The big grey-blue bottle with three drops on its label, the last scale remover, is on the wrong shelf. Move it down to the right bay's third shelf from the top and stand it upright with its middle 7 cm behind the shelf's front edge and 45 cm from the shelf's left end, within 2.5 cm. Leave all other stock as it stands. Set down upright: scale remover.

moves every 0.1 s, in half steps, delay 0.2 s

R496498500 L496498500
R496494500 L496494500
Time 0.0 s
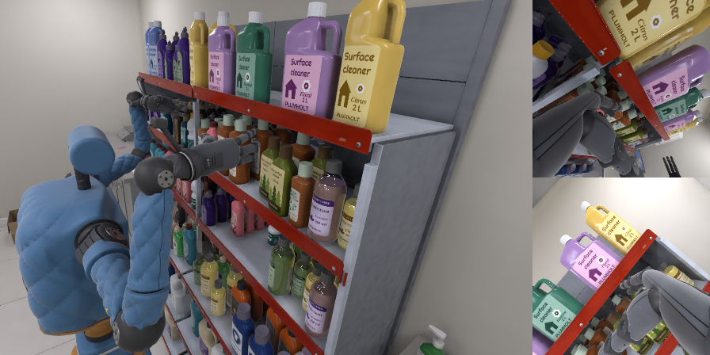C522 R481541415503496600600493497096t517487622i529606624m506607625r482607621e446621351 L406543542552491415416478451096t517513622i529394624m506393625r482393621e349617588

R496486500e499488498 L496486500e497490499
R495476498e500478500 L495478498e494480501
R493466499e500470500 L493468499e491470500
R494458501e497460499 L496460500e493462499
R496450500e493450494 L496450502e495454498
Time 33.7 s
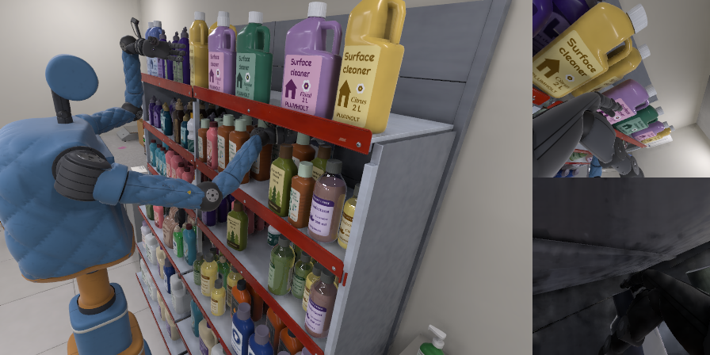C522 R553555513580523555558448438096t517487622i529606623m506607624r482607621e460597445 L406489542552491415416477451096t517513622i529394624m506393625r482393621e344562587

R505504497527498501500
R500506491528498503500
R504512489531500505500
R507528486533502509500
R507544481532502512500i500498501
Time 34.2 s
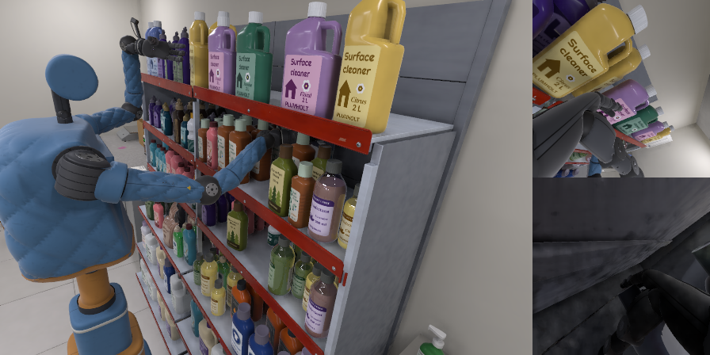C522 R556554516578508562560464429096t517487622i529608623m506607624r482607621e459593450 L405489542552491415416477451096t517513622i529394624m506393625r482393621e344562587

R509564481531504514500i500496501e493522499
R516584482533504518500i499494502
R522602481533504520500i499492503
R513506499500500500500t500505502i498485506m500495501r500496500
Ri498484506
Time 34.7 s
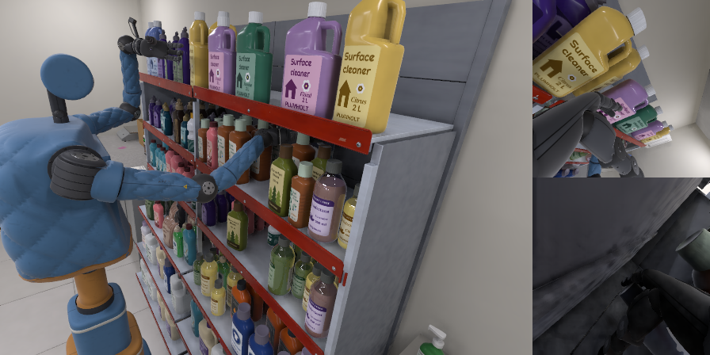C522 R555552514578499562561479424096t517487622i530611621m506607624r482607621e458593451 L403488542551491415416478451096t517513622i529394624m506393625r482393621e344562587

Ri499486504r500496500 L506498499
hold
hold
R497512493i500499500
R502510495i500502500
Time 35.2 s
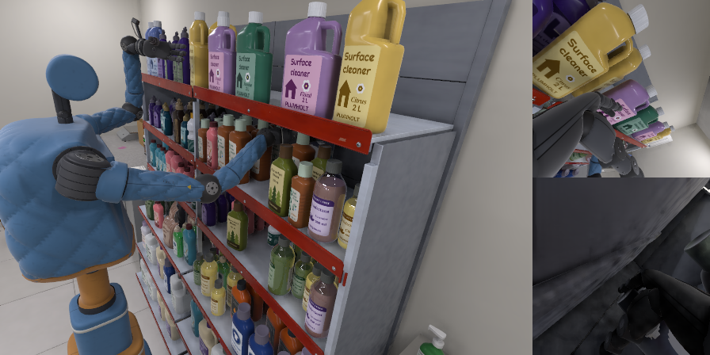C522 R556551514578499562561477424090t517492623i528594627m506602625r482602621e458593451 L405489542551491415416477451096t517513622i529394623m506393625r482393621e344562587

Ri500505499
R500506496i501506499
R497504495i500505499
R497502493i500503499
R498500492i500503499
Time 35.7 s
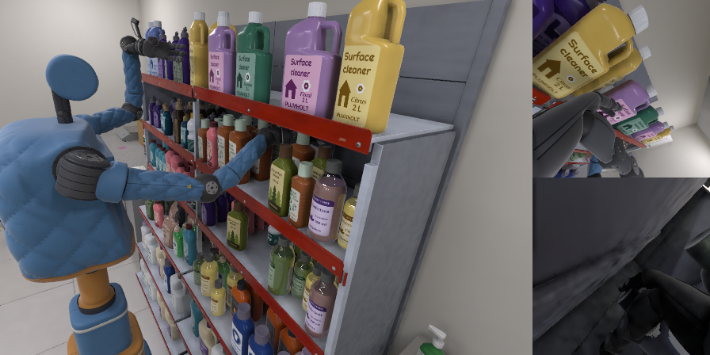C522 R557551515578499563561478424092t517492623i528598626m506602625r482602621e458592451 L406489543552491415416477451096t517513622i529394623m506393625r482393621e344562587

Ri500502499
hold
hold
Ri500501500
Rt499495498i501506497m500503498r500501499
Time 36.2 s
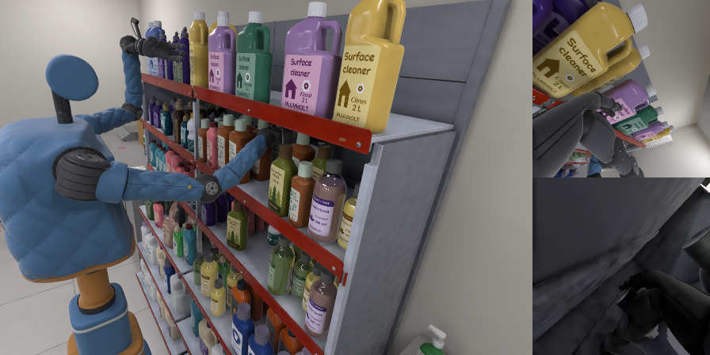C522 R557552514578498562561479423094t517492623i529602625m506602625r482602621e458592451 L406489542552491415416477451096t517513622i529394623m506393625r482393621e344562587

Rt499485494i502516492m500512495r499507497
Rt500478489i502520488m500522489r498516492
Rt500478486i502517488m500522487r498524486
Rt500485489i502513489m500514490r498518489 L498498496
Ri501508493m500509493
